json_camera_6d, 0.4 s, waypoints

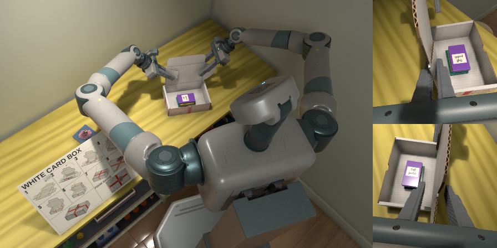R 69 -268 1557, -64 50 58, -22 -84 49, 40. L -72 -235 1547, 65 25 72, 21 85 -49, 8. Base. Camera 1367, 8 -50 -86
{"right": {"position": [0.069, -0.268, 1.557], "rotation": [-0.734, -0.190, -0.652, -0.218, -0.844, 0.491], "gripper": 0.040}, "left": {"position": [-0.072, -0.235, 1.547], "rotation": [0.731, -0.470, -0.495, 0.213, 0.846, -0.489], "gripper": 0.008}, "base": [0.000, 0.000, 0.000]}

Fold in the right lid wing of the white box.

{"right": {"position": [0.147, -0.295, 1.577], "rotation": [-0.749, -0.175, -0.639, -0.222, -0.842, 0.491], "gripper": 0.056}, "left": {"position": [-0.072, -0.235, 1.548], "rotation": [0.731, -0.474, -0.491, 0.221, 0.845, -0.488], "gripper": 0.006}, "base": [0.000, 0.000, 0.000]}
